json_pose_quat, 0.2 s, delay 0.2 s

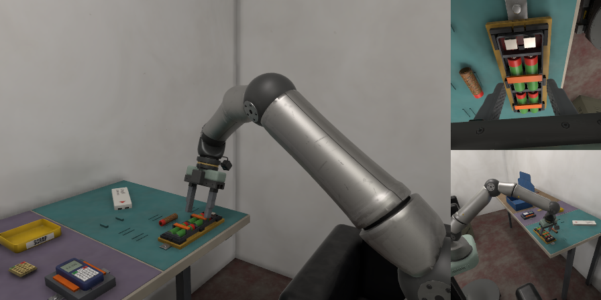R 619 -163 53, 1 35 -94, -100 0 0, 58. Base. Camera 60 512 436, 55 -80 -23, -82 -57 0
{"arm": {"position": [0.619, -0.163, 0.053], "rotation": [0.127, -0.695, 0.697, 0.123], "gripper": 0.058}, "base": [0.000, 0.000, 0.000]}

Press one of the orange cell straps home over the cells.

{"arm": {"position": [0.588, -0.161, 0.051]}}
